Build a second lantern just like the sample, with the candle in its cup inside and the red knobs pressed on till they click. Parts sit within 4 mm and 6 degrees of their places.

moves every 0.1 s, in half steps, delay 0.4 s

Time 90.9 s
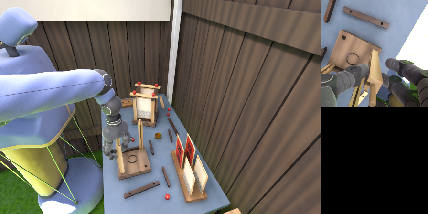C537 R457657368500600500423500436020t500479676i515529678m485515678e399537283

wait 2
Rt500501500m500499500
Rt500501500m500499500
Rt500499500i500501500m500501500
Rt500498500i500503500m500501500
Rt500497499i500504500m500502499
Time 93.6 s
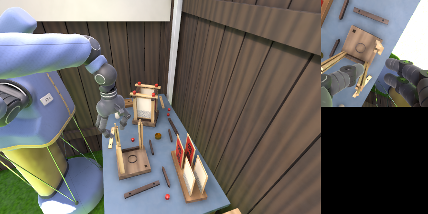C537 R453629378501600500423500436036t500470676i515529678m485529678e391523289

R461490608e536476563
R461492608e536478565
R462492607e537482567
R462494609e537484571
R462496609e536484577
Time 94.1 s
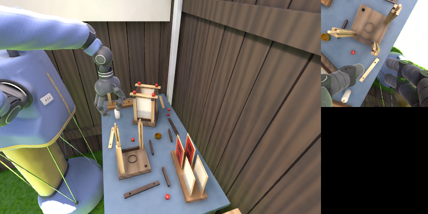C537 R444624406501600499423500436036t500470676i515529678m485529678e399512307

R462498607e535486578
R461498608e534488581
R461500608e534492584
R462500609e532494588
R463502608e528496590
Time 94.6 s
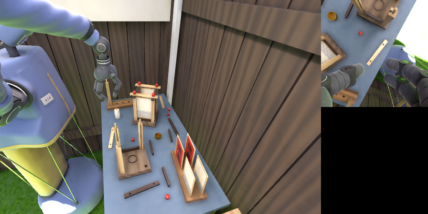C537 R434623435501600499423500436036t500470676i515529678m485529678e408504330

R462504609e526498594
R462504607e523500593
R461506608e520502596
R461508608503502501500e517506598
R462510607e514510600
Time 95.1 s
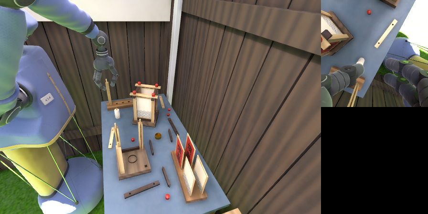C537 R424623464500600499423500436036t500470676i515529678m485529678e416499357

R462512607e511512600
R462516607e508514602
R464518606e503516603
R464524603e502520601
R466532594
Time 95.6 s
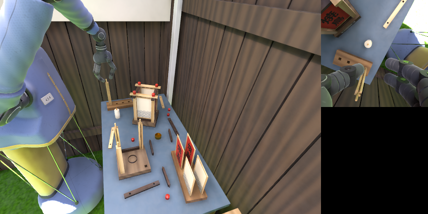C537 R414625492500600499423499437036t500470676i515529678m485529678e419499385

R473536570
R483534541
R493520517
hold
hold
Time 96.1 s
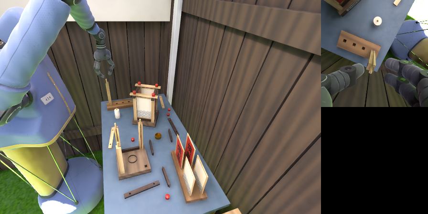C537 R405632519500600499422499437036t500470676i515529678m485529678e419503414

hold
hold
hold
R497500499
hold
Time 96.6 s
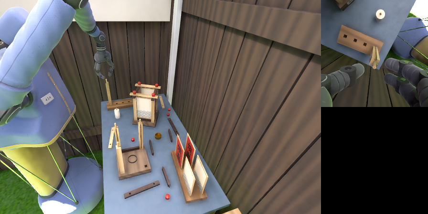C537 R404636522500600500423500437036t500470676i515529678m485529678e420506421

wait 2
R500518500
R500538500
R500558500498500501500e517528525
R498570501
R496572501
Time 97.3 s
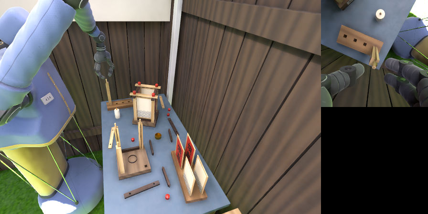C537 R404637522500600500423500437036t500470676i515529678m485529678e420506420

R497564499
R499546498
R497530499
R497512499
hold
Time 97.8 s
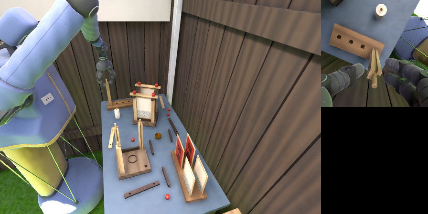C537 R404654522499600499422499437036t500470676i515529678m485529678e425514427

hold
hold
Rt500510500m500490500
Rm500488500
Rm500487500
hold
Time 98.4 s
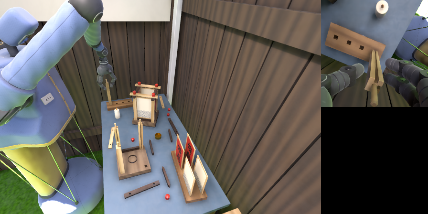C537 R404660522500600499423499437036t500470676i515529678m485529678e428518430

Rt500502500m500495499
Rt500503500m500493499
Rt500505500m500491498
Rt500506499m500489497
Rt500507498m500488495
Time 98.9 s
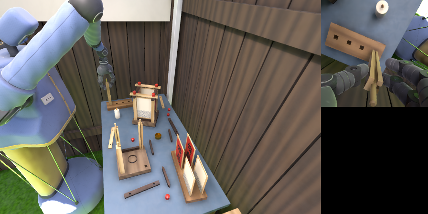C537 R404660522500600499423499437022t500478677i515529678m485517679e428518429

Rt500508497
Rt500508496m500487493
hold
R497496499
R497482499
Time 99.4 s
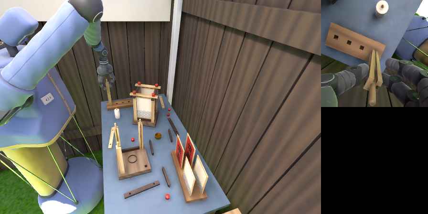C537 R404660522500600499423499437020t500479678i515529678m485515679e428518429

R498462501
R498446501e479470480
R498438494
R503426473500506500500
R512422448500514500500
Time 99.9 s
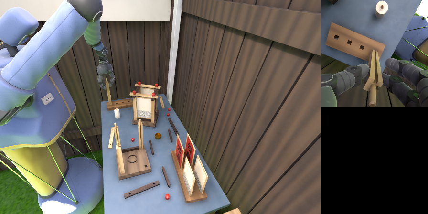C537 R404657522500600499423499437020t500479676i515529678m485515678e428517429

R518434424500522500500
R523450406500526500500e503476396
R527462398498528501500e505482392
R528470397498530501500e507490391
R532478399498530501500e507498391
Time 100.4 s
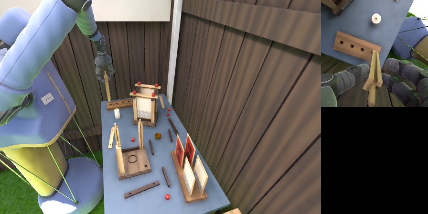C537 R406639515500600500418500442020t500479676i515529678m485515678e424508416

R535482400497530499500e503500393
R535484400497530499500e500504395
R538488400498530501500e496506396
R541492401498530501500
R544492401497530499500
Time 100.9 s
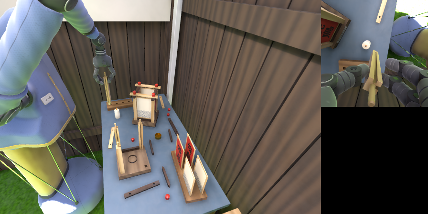C537 R414631487500600501406500467020t500479676i515529678m485515678e425504386

R545494403497532499500e485514405
R547496406497532499500e482516408
R550498404497530499500e482520410
R553500405497530499500e481522413
R555500408497532499500e480522419
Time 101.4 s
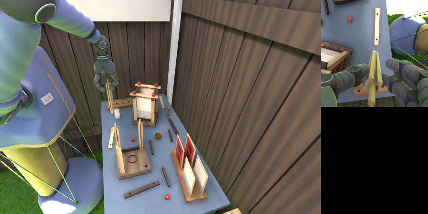C537 R426628459500600501400500495020t500479676i515529678m485515678e424506355

R556502410497532499500e481524423
R558504411497530499500e483526429
R560506412497530499500e483528434
R563508412497532499500e484530438
R564510414498530497500e487530446
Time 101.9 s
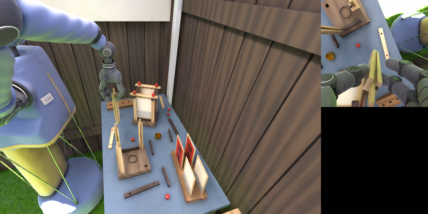C537 R441628433499600501403499524020t500479676i515529678m485515678e419512330

R568514416498530497500e490530451
R567516417497530499500e495530457
R569518420497530499500e498532462
R570522422496530498500e502532467
R571530424498530497500e505534472
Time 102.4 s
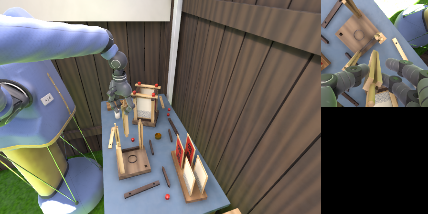C537 R458631408499600501414498551020t500479676i515529678m485515678e414520312

R570536429498528497500
R559548442498522497500
R545556456496516498500
R524550478497510499500
R507534495499504498500e511518495
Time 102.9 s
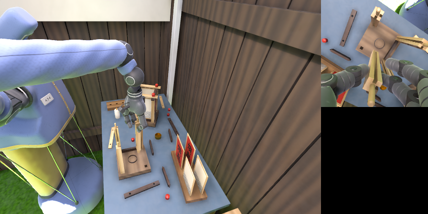C537 R477638387498600501432498573020t500479676i515529678m485515678e413529301

R498516501
hold
hold
R499498503
hold
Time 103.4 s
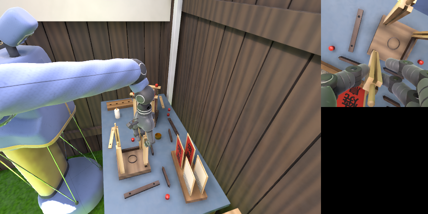C537 R486650378498600501440499580020t500479676i515529678m485515678e417537298

hold
R498496504
hold
R498496504
hold
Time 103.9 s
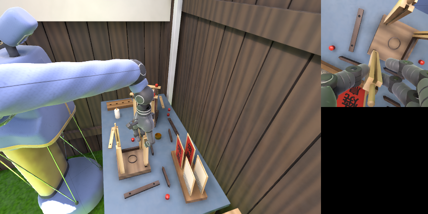C537 R486651379499600500440499580020t500479676i515529678m485515678e418537298

hold
R497498502499498498500
R497498502496494498500
R495500503496492498500
R495500503496494498500
R497500502499496498500
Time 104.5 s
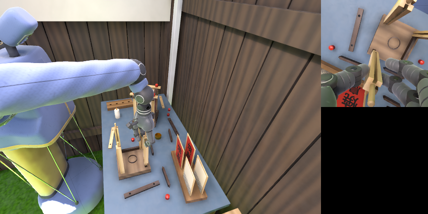C537 R486651379499600500440499580020t500479676i515529678m485515678e418537298

R497498502500498500500
hold
hold
hold
R496500501
